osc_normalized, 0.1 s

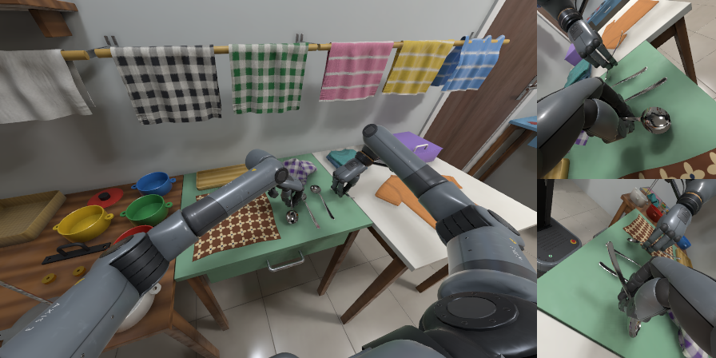R 531 -447 825, 1 1 -100, 0 100 1, 0, tips 17 42 122, 24 54 124, 6 50 123, -14 43 57. L 536 -235 828, 1 0 -100, -6 100 0, 0, tips 17 -42 122, 24 -53 124, 6 -51 124, -14 -43 56. Base. Head -17 40. Camera 131 -26 1321, 73 -23 -64, -30 -95 0

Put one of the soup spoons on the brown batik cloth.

[0.001, 0.000, 0.003, 0.000, 0.000, 0.000, 1.00, 0.000, 0.000, 0.000, 0.000, 0.000, 0.000, 0.000, 0.000, 0.000, 0.000, 0.000, 0.000, 0.000, 0.000, 0.000, 0.000, 0.000, 0.000, 1.00, 0.000, 0.000, 0.000, 0.000, 0.000, 0.000, 0.000, 0.000, 0.000, 0.000, 0.000, 0.000, 0.000, 0.000, 0.000, 0.000, 0.000]
